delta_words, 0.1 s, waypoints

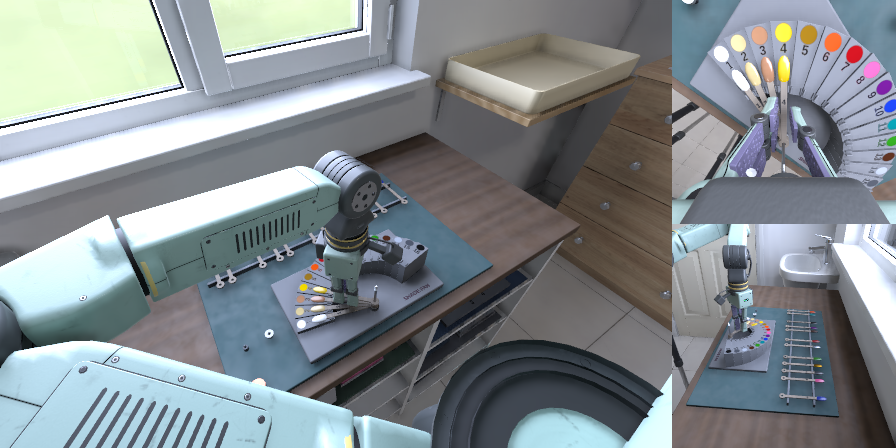R 5 490 321, 0 100 0, 25 0 97, 14. Base. Camera 546, -2 70 71, 100 3 0

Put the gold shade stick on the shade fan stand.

R up 6 tipaway 0 B500500500
